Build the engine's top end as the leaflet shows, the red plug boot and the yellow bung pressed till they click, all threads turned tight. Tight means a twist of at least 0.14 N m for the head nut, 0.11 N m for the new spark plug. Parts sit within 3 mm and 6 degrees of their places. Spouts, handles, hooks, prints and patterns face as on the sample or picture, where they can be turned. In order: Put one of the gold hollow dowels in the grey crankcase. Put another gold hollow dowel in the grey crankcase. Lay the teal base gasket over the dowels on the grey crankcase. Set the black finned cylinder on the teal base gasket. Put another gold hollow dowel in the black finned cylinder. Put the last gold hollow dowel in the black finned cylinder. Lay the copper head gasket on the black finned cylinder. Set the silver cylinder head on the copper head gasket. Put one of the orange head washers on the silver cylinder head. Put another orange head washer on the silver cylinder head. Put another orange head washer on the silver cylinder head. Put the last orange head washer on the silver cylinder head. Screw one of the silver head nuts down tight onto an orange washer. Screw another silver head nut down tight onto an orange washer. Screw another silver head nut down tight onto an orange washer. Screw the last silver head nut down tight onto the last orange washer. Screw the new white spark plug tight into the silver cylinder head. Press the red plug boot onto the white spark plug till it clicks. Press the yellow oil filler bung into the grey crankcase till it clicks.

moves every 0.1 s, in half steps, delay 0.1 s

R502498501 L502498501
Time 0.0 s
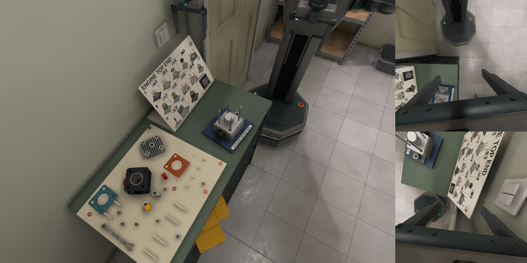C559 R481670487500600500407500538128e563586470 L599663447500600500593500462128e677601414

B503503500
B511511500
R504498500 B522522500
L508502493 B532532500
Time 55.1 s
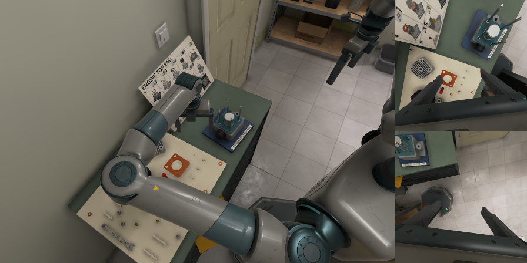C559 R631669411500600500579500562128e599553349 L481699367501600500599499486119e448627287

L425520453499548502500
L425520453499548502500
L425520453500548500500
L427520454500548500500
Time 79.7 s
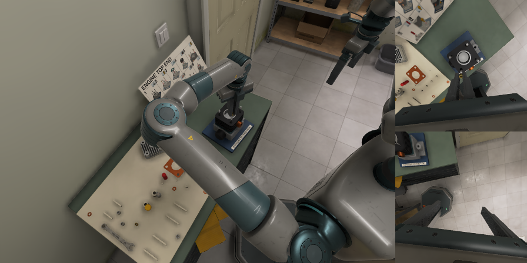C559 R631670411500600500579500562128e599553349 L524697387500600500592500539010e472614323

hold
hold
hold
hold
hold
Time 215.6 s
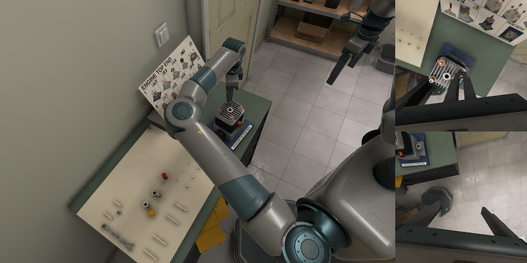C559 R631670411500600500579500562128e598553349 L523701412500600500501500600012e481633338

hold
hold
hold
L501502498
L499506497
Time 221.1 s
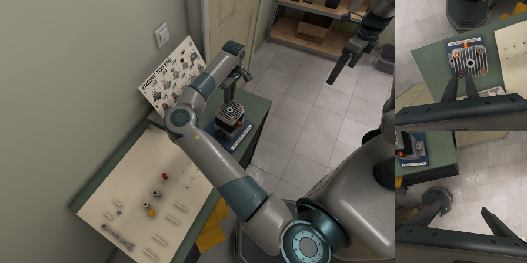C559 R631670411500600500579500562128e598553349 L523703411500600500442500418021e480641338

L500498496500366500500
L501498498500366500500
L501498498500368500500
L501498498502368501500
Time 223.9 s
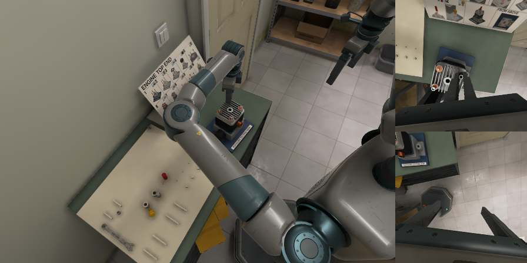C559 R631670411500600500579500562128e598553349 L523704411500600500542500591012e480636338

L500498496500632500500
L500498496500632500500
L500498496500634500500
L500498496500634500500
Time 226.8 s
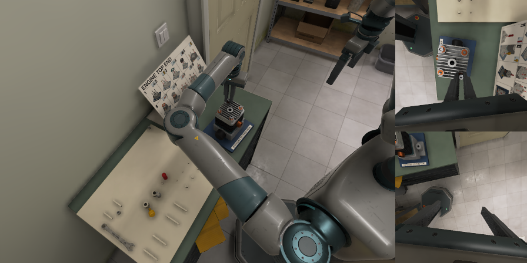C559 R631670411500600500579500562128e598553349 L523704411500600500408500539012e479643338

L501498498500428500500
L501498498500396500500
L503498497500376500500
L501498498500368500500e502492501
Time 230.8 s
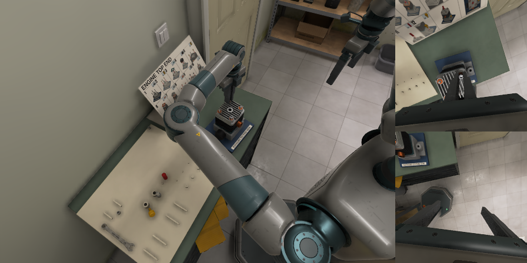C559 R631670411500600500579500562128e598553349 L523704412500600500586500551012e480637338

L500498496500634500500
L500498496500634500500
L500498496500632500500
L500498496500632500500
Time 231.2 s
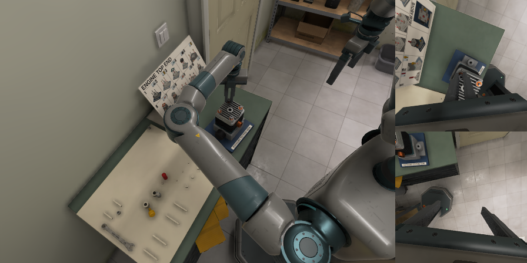C559 R631670411500600500579500562128e598553349 L523704412500600500598500482012e480639338

L500498496500632500500
L500498496500632500500
L500498496500632500500
L500498496500634500500
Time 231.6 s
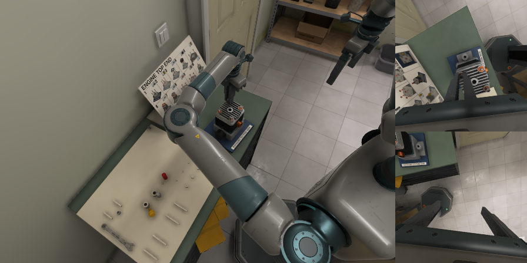C559 R631670411500600500579500562128e598553349 L523704411500600500547500412012e479641338

L500498496500634500500
L500498496500634500500
L500498496500632500500
L500498496500632500500
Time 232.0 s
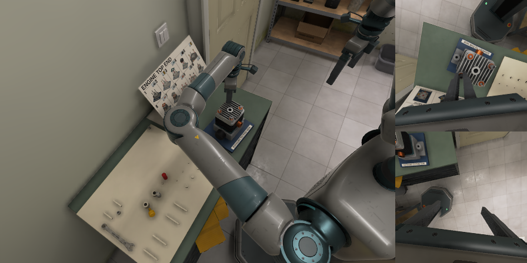C559 R631670411500600500579500562128e598553349 L523704411500600500478500402012e479641338

L499498497500632500500
L499498497500632500500
L499498497500634500500
L499498497500634500500
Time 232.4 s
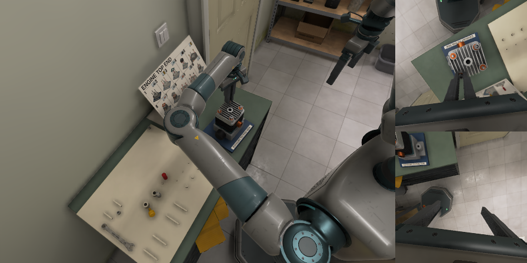C559 R631670411500600500579500562128e598553349 L523704411500600500415500448012e479642338

L499498497500630500500
L499498497500616500500
L499498497500596500500
L499498497500562500500
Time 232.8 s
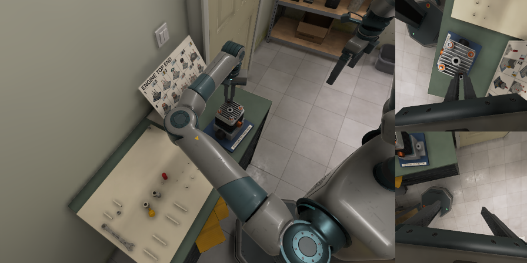C559 R631670411500600500579500562128e598553349 L523704411500600500402500520012e479643338

hold
hold
L499498497500502500500
hold
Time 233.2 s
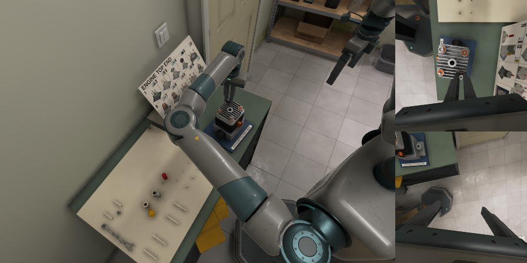C559 R631670411500600500579500562128e598553349 L523704411500600500408500539012e479643338

hold
L499498497500484500510
L499498497500464500509
L502498496500428500500
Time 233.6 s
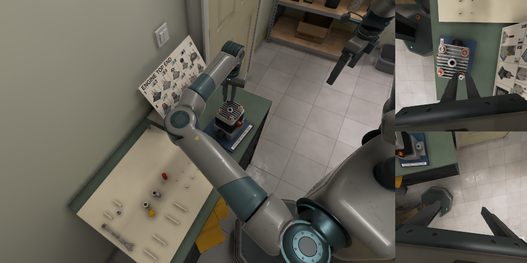C559 R631670411500600500579500562128e598553349 L522704411500600500406500535022e479643338

L502498496500398500500
L502498496500376500500
L501498498500368500500e502490501
L501498498500366500500
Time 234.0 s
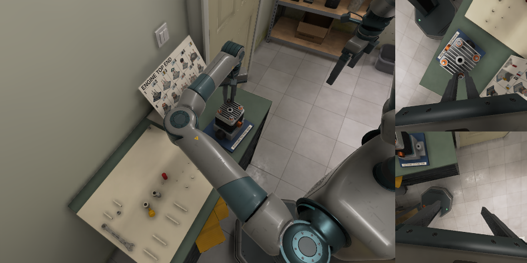C559 R631670411500600500579500562128e598553349 L523704411500600500406500466021e479643338

L501498498500368500500
L502498496500368500500
L502498496500368500500
L502498496500366500500
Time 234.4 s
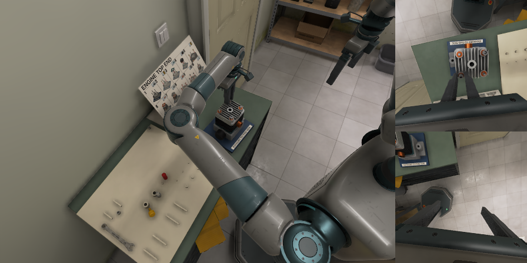C559 R631670411500600500579500562128e598553349 L523704411500600500460500409021e479641338

L501498498500366500500
L501498498500368500500
L501498498500368500500
L499498497500368500500
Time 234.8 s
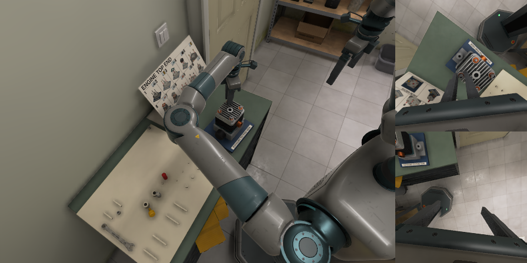C559 R631670411500600500579500562128e598553349 L523704411500600500529500404021e480640338

L499498497500368500500
L499498497500368500500
L502498496500366500500
L502498496500366500500
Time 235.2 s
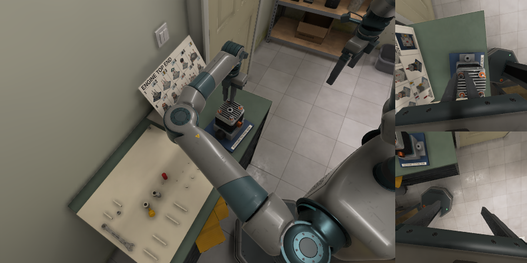C559 R631670411500600500579500562128e598553349 L523704411500600500593499463021e480639338

L502498496500366500500
L499498497499368502500
L501498498499368502500
L501498498500368500500
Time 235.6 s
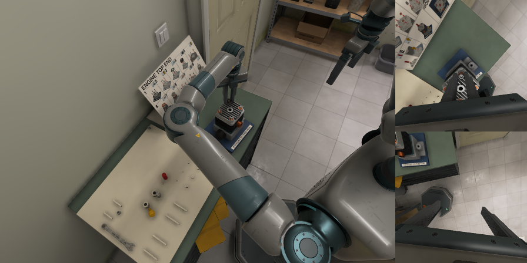C559 R631670411500600500579500562128e598553349 L523704411500600500595500533021e479638338

L501498498502368501500
L499498497502368501500
L500498496500370500500
L502498496500382500500
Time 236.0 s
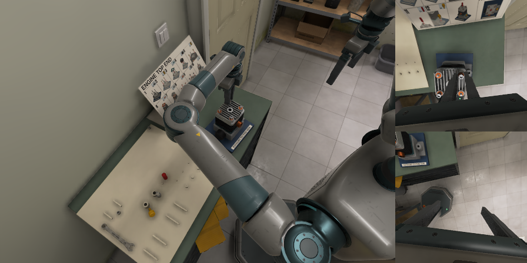C559 R631670411500600500579500562128e598553349 L523704411500600500533500594021e480636338

L501498498500402500500
L501498498500438500500
L501498498500470500500
hold
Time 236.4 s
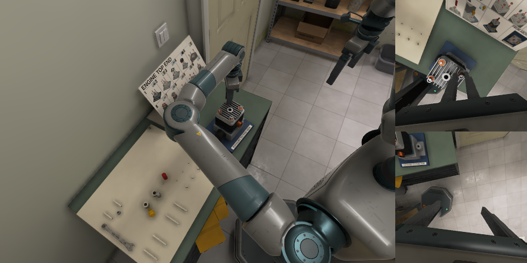C559 R631670411500600500579500562128e598553349 L523704411500600500489500599021e480635338

hold
hold
L502498496500500500479
hold
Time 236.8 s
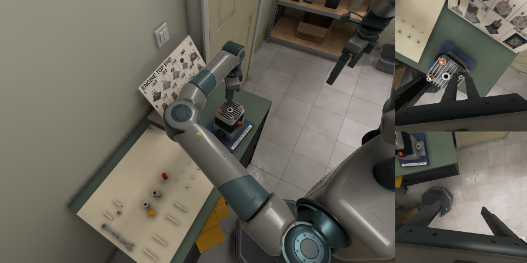C559 R631670411500600500579500562128e598553349 L523704411500600500488500599012e480635338

hold
hold
L500498496500508500500
L500498496500524500500
L500498496500552500500
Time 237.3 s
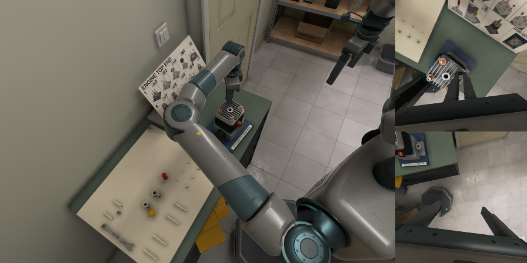C559 R631670411500600500579500562128e598553349 L523704411500600500489500599012e480635338

L500498496500584500500
L502498496500610500500
L502498496500622500500
L502498496500626500500
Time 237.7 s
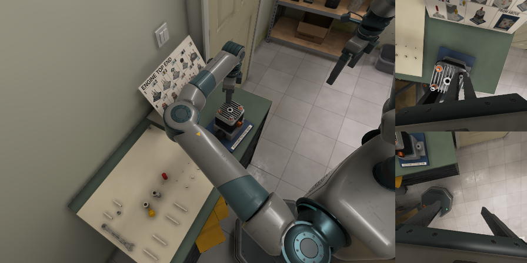C559 R631670411500600500579500562128e598553349 L523704411500600500531500595012e480636338

L500498496500628500500
L500498496500628500500
L500498496500628500500
L500498496500626500500
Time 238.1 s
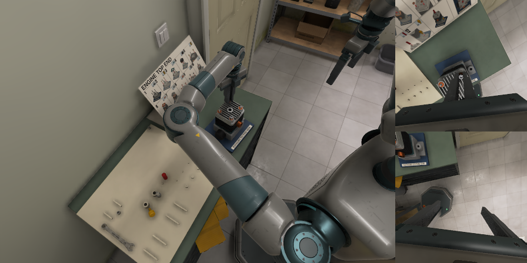C559 R631670411500600500579500562128e598553349 L523704411500600500588500547012e479638338

L500498496500626500500
L500498496500626500500
L500498496500628500500
L500498496500628500500
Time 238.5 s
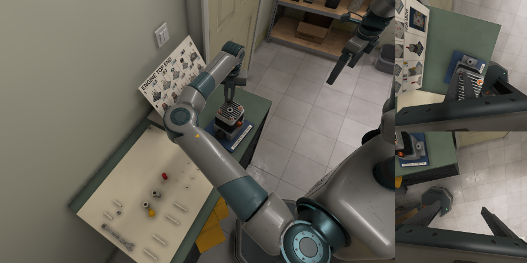C559 R631670411500600500579500562128e598553349 L523704411500600500593500463012e479640338

L500498496500628500500
L500498496500626500500
L500498496500626500500
L500498496500626500500
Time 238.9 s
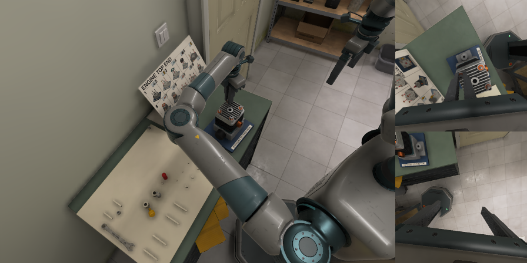C559 R631670411500600500579500562128e598553349 L523704411500600500550500413012e479641338

L500498496500628500500
L500498496500620500500
L500498496500606500500
L500498496500578500500
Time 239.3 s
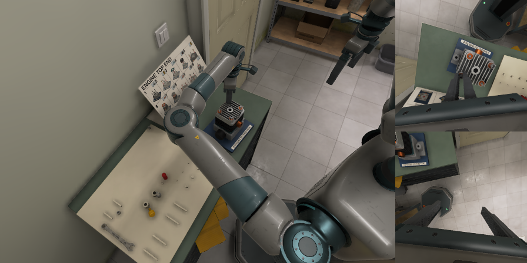C559 R631670411500600500579500562128e598553349 L523704411500600500469500405013e479642338

L500498496500544500500
L500498496500518500500
hold
hold
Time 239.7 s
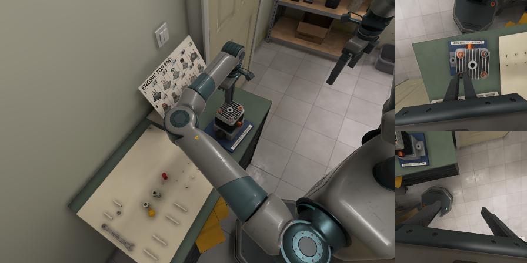C559 R631670411500600500579500562128e598553349 L523704411500600500446500416014e479642338

hold
L499498497500500500510
hold
hold
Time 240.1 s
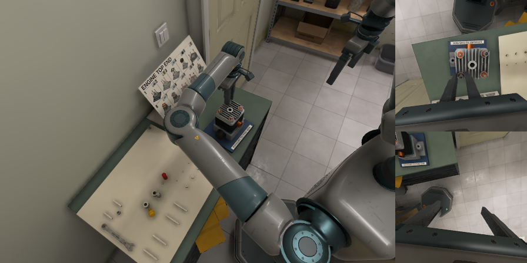C559 R631670411500600500579500562128e598553349 L523704411500600500445500416024e479642338

hold
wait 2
L502482496
L498462495
L489434486502494501500
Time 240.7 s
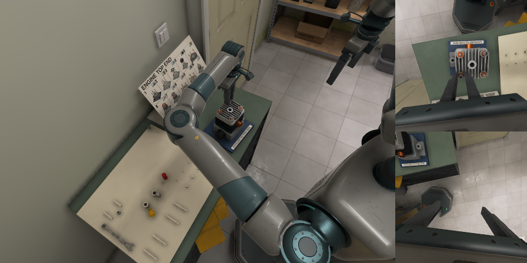C559 R631670411500600500579500562128e598553349 L523702411500600500445500416024e479641338

L475422473500486500500
L455428453500476500500
L436452438500466500500e447468443
L422480425500458500500
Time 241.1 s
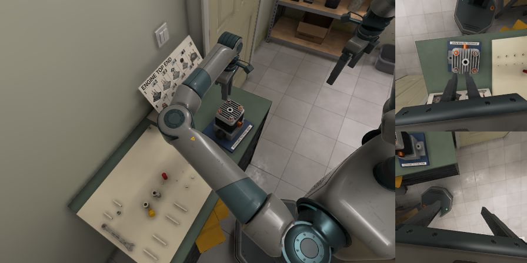C559 R631670411500600500579500562128e598553349 L518691406500600500453500412024e476635335

L416502420500454500500
L416518418498454499500
L416528420498454499500
L417530421498456499500
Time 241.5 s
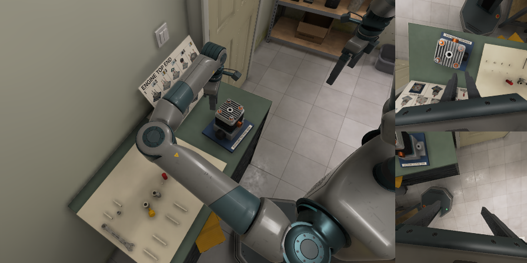C559 R631669411500600500579500562128e598553349 L503692393500600501479501402024e464634321

L417532421500454500500
L418530419500454500500
L418530419499454502500
L418530419497456501500
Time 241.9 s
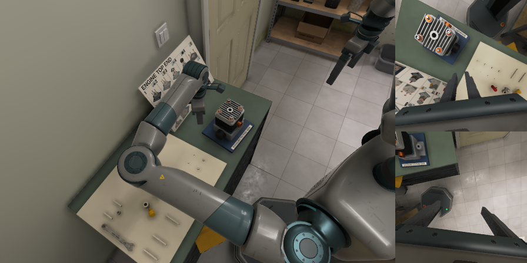C559 R631669411500600500579500562128e598553349 L488697379500600501507501400024e453638304

L417532421498456499500
L417532421498454499500e468516406
L417530421500454500500
L417528421499454502500
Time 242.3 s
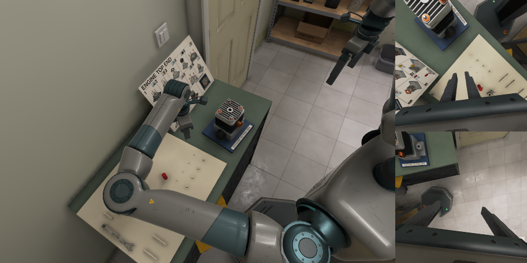C559 R631669411500600500579500562128e598553349 L473703366500600500534500406024e446642287

L417528421499454502500
L417530421500454500500
L419532422500454500500
L419530422500454500500
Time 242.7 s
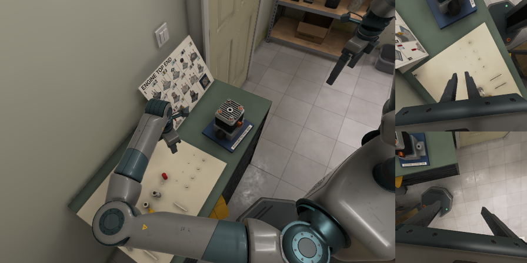C559 R631669411500600500579500562128e598554349 L458709352500600500559500419024e442645270

L419530422499456502500
L419530422499456502500e500512419
L417530421499454502500e502506422
L417528421500454500500
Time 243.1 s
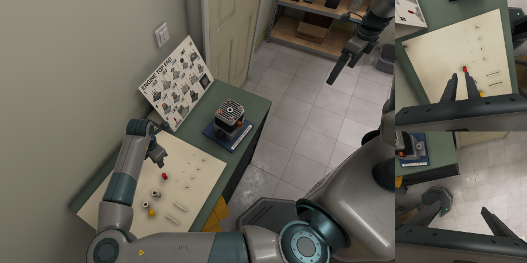C559 R631669411500600500579500562128e598554349 L441715336500600500581500441024e441648251

L417528421500454500500
L419530422500454500500
L419530422499454502500
L419530422499454502500
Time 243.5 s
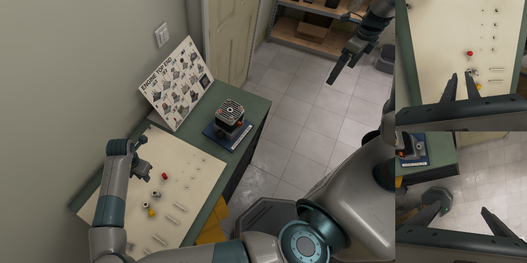C559 R631669411500600500579500562128e598554349 L426721323501600500594500466024e443650239

L419528422499456502500
L419530422499456502500
L419532422499456502500
L424534426500456500500
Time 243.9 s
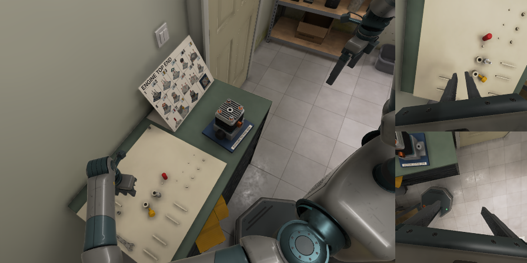C559 R631669411500600500579500562128e598554349 L413726311500600500599500489024e444652232

L428538430500460500500
L441542442499466502500
L453548454499474502500e502508496
L473546472499484502500
